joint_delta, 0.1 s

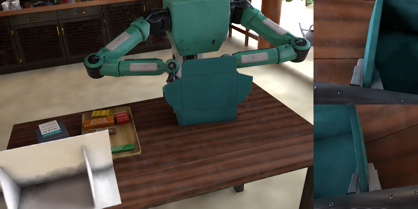R joints 53 58 -80 136 31 -85 85, 465 -237 29, 50 -6 -87, -13 -99 -1, 10. L joints 68 25 -94 120 38 -88 90, 495 17 26, 47 -6 -88, -12 -99 0, 9. Torso joints 586. Base. Camera 1675 -544 749, -86 15 -48, 21 98 -7

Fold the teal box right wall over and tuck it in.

R490502495493485516502499 L497500494501479502507491 T499 B500500500
